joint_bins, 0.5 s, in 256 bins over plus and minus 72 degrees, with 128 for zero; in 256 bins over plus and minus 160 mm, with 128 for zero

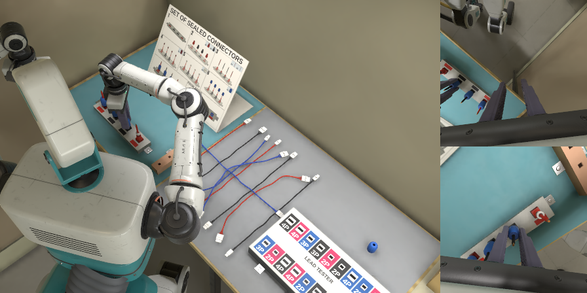R joints 104 -8 -101 66 -72 84 -31, 461 98 54, 0 0 -100, -98 -20 0, 23. L joints 120 65 -90 112 112 -110 -110, 371 311 194, 0 0 -100, -33 95 0, 34. Torso joints 248. Base. Camera -412 -464 1278, 57 15 -81, 26 -97 0

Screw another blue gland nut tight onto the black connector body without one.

134 127 119 128 139 122 230 25 128 128 128 128 128 128 128 69 128 128 128 128
